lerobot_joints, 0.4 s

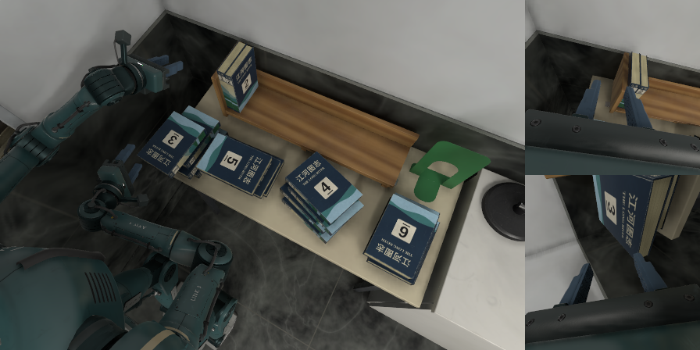R joints 42 -9 -90 97 -21 -86 -15, 390 200 930, 85 32 -41, -38 -14 -91, 62. L joints 54 30 -42 105 18 -80 -136, 628 170 1084, 86 -1 -51, -1 -100 0, 36. Torso joints 418. Base. Camera 262 -346 1695, 30 23 -92, 48 -88 -7
{"right_j1.pos": 41.8, "right_j2.pos": -8.8, "right_j3.pos": -89.6, "right_j4.pos": 97.0, "right_j5.pos": -21.4, "right_j6.pos": -85.7, "right_j7.pos": -14.9, "right_grip.pos": 56, "left_j1.pos": 53.5, "left_j2.pos": 29.7, "left_j3.pos": -41.6, "left_j4.pos": 104.9, "left_j5.pos": 18.2, "left_j6.pos": -80.2, "left_j7.pos": -136.4, "left_grip.pos": 33, "t1.pos": 417.7, "forward.pos": 0.0, "left.pos": 0.0, "turn_left.pos": 0.0}

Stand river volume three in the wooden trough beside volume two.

{"right_j1.pos": 38.2, "right_j2.pos": -7.0, "right_j3.pos": -99.6, "right_j4.pos": 88.2, "right_j5.pos": -40.6, "right_j6.pos": -80.0, "right_j7.pos": 0.0, "right_grip.pos": 56, "left_j1.pos": 53.5, "left_j2.pos": 29.7, "left_j3.pos": -41.6, "left_j4.pos": 104.9, "left_j5.pos": 18.3, "left_j6.pos": -80.2, "left_j7.pos": -136.4, "left_grip.pos": 33, "t1.pos": 417.5, "forward.pos": -0.1, "left.pos": 0.0, "turn_left.pos": 0.0}
